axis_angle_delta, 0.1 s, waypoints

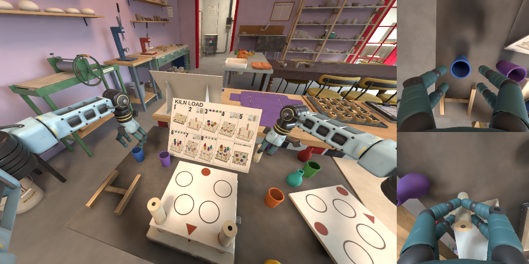R 599 -265 84, 9 14 -99, -86 50 0, 0, tips 18 -9 127, 19 4 125, -19 21 131, -19 -21 131. L 560 346 118, 0 0 -100, -1 -100 0, 55, tips 19 35 131, 19 -35 131, -19 -35 131, -19 35 131. Base. Camera 140 8 552, 77 7 -63, 9 -100 0

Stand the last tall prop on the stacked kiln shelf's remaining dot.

right position: 0.0 0.0 4.0; gripper: 0.3; thumb: 0.0 -0.1 0.1; index: 0.0 0.1 0.1; middle: 0.0 -1.7 -0.6; ring: 0.0 1.6 -0.6
left rotation: -0.16 -0.02 0.99 0.2; gripper: 5.5; thumb: 0.0 0.1 -0.1; index: 0.0 0.0 0.0; middle: 0.0 0.0 0.0; ring: 0.0 0.0 0.0
